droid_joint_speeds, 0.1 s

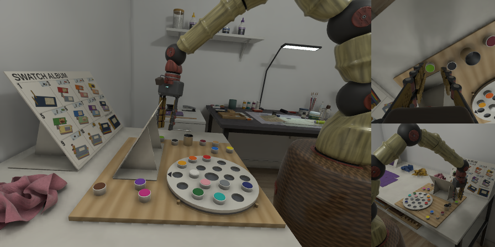R joints -4 22 24 83 11 49 90, 662 82 85, 2 15 -99, -100 7 -1, 37. Torso joints 134. Base. Camera 334 700 299, 35 -89 -28, -92 -38 8

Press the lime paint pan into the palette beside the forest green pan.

[0.02, 0.08, 0.03, -0.03, 0.11, -0.09, 0.23, 0.72, 0.000, 0.000, 0.000, 0.00]
